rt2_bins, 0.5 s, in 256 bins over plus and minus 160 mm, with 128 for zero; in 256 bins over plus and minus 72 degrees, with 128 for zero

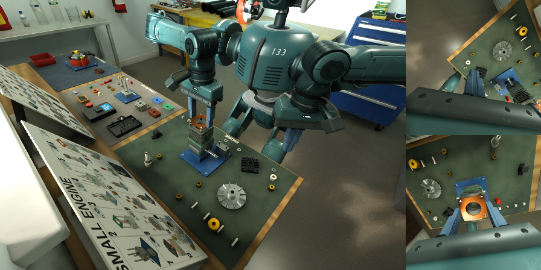R 439 6 175, 0 1 -100, -3 -100 -1, 57. L 386 248 187, 0 0 -100, 59 -81 0, 0. Base. Camera 791 319 528, -56 -49 -67, -67 74 2

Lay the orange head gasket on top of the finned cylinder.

0 128 128 113 128 128 128 131 128 128 128 128 128 128 254 128 128 128
